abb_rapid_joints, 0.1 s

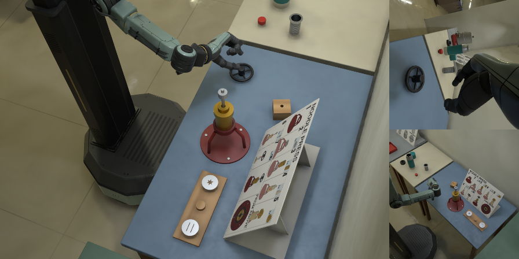R joints 17 -7 91 64 -80 -141, 495 89 149, 65 29 -71, -21 96 20, 22, tips 20 27 148, 20 85 150, 8 52 90, -14 48 80. Torso joints 827. Base. Camera 903 -930 1388, -29 47 -84, 91 41 -8
MoveAbsJ [17.1,-7.1,91.1,64.0,-79.7,-141.0], vmax, fine, tool0;
g_MoveTo 22.1;
Set_thumb [19.5,27.4,148.5];
Set_index [19.6,85.0,150.0];
Set_middle [8.1,52.3,89.9];
Set_ring [-13.6,48.3,79.5];
Set_torso [827.4];
Set_base [0.0,0.0,0.0];

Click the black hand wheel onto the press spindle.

MoveAbsJ [12.6,-5.9,87.5,58.4,-82.5,-148.9], vmax, fine, tool0;
g_MoveTo 22.2;
Set_thumb [19.7,27.7,149.1];
Set_index [19.1,84.7,149.9];
Set_middle [8.0,52.3,90.0];
Set_ring [-13.7,48.3,79.6];
Set_base [0.2,0.0,0.0];
